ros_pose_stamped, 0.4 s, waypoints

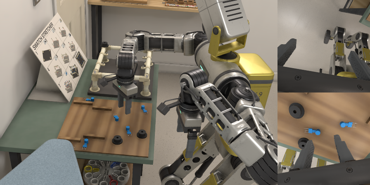R 391 -54 107, -1 -1 -100, 44 -90 0, 43. L 239 295 223, 0 0 -100, 0 -100 0, 110. Base. Camera 508 1121 920, -12 -84 -53, -99 11 5
right_pose: {position: {x: 0.3910, y: -0.0540, z: 0.1068}, orientation: {x: 0.974, y: 0.228, z: -0.006, w: 0.004}}
right_gripper: {position: 0.0432}
left_pose: {position: {x: 0.2391, y: 0.2954, z: 0.2231}, orientation: {x: -1.000, y: -0.001, z: 0.000, w: 0.000}}
left_gripper: {position: 0.1100}
base: {forward: 0.0000, left: 0.0000, turn_left: 0.000}

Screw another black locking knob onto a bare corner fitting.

right_pose: {position: {x: 0.4172, y: 0.0261, z: 0.0703}, orientation: {x: 0.934, y: 0.358, z: -0.002, w: -0.002}}
left_pose: {position: {x: 0.2390, y: 0.2955, z: 0.2232}, orientation: {x: -1.000, y: -0.001, z: 0.000, w: -0.001}}
